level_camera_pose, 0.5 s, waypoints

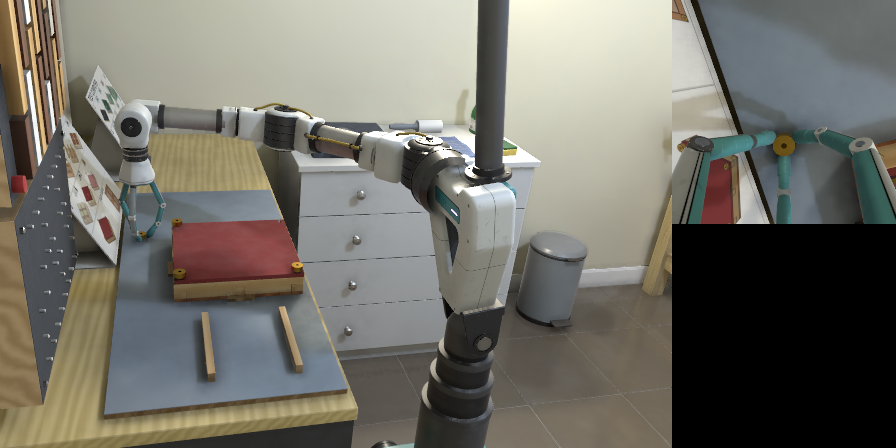R -440 758 1470, 0 100 0, 85 0 -52, 22, tips 0 -18 200, 15 9 200, -15 9 200. Base. Camera 784, 3 43 90, 100 -7 0
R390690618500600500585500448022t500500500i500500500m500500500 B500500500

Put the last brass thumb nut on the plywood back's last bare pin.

R390690618500600500585500448005t500513495i482490492m518490492
